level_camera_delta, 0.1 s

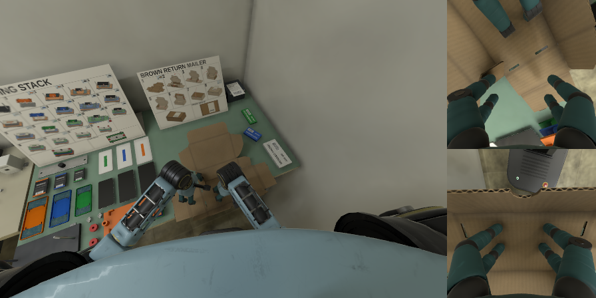R 19 711 199, 0 100 1, -94 0 -34, 62, tips 19 -37 131, 19 41 131, -19 37 131, -19 -37 131. L -127 661 199, 6 99 10, -23 11 -97, 80, tips 18 49 131, 19 -48 131, -19 -48 132, -19 48 132. Base. Head -7 59. Camera 1578, 0 86 52, 100 0 0

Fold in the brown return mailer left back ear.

R501506500499500499497t499501501i500497500m500500501r500497501 L486469456500500500502t500500500i500499500m500500500r500500500 B500500500
